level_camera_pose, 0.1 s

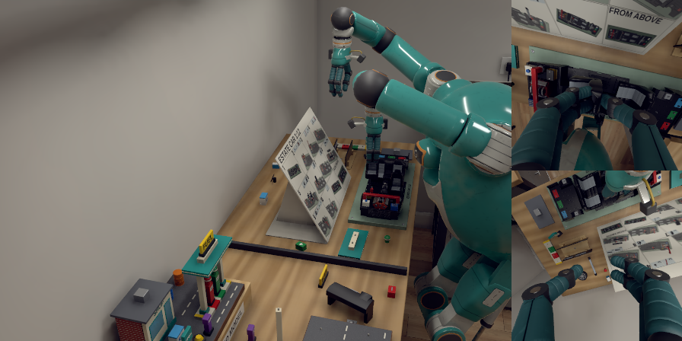R 257 558 1659, 0 100 1, -57 1 -82, 40, tips 0 -29 145, 12 28 147, -12 28 147. L 342 748 1516, -1 100 -6, 17 6 98, 7, tips 0 12 145, 12 -14 146, -12 -12 146. Base. Camera 1688, -3 46 89, 100 6 0
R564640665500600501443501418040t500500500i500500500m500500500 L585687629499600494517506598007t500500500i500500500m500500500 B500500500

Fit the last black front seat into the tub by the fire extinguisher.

R564639665500600501443501418040 L589693634499600494528506596000t500482491i500516493m500513494
